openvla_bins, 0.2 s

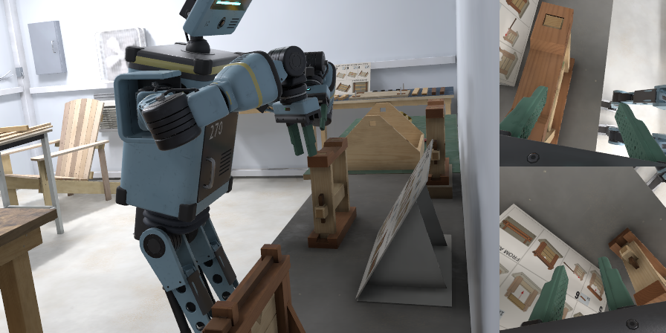R 130 -38 1341, 24 94 25, -58 -7 81, 36. L 165 -115 1647, -11 93 -35, -93 3 37, 78. Base. Camera 561, -9 -97 -22

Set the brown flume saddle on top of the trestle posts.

128 128 128 128 128 128 84 125 127 129 128 128 128 182 128 128 128
